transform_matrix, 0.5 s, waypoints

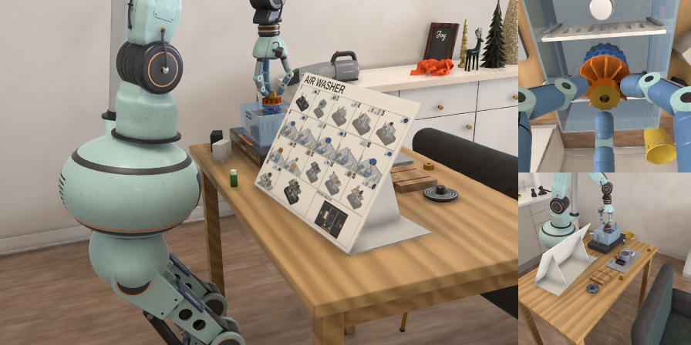R 316 143 185, 1 0 -100, -84 54 -1, 33, tips 0 -25 146, 21 12 146, -22 12 146. Base. Camera -182 -1335 496, 28 90 -34, 95 -31 -4
matrix: -0.539 -0.842 0.007 0.316 -0.842 0.539 -0.001 0.143 -0.003 -0.006 -1.000 0.185; gripper: 0.033; thumb: 0.000 -0.025 0.146; index: 0.021 0.012 0.146; middle: -0.022 0.012 0.146
base: 0.000 0.000 0.000

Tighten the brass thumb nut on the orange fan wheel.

matrix: 0.277 -0.961 0.003 0.316 -0.961 -0.277 0.004 0.143 -0.002 -0.004 -1.000 0.185; middle: -0.021 0.013 0.146
